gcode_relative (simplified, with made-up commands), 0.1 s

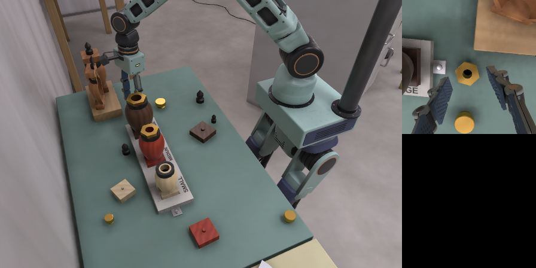R 507 -264 971, 9 4 -99, 34 -94 -1, 59. Base. Camera 633 652 1673, -28 -65 -70, -92 40 0

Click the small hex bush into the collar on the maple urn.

G91 G1 X0.5 Y0.6 Z-4.0
